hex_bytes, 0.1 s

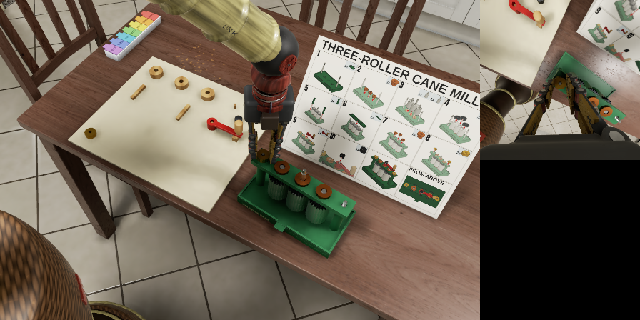R 62 740 546, 0 100 0, 100 0 3, 28. Camera 898, 1 82 57, 100 -1 0

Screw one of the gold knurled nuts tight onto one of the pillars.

800800800801801A68DD8
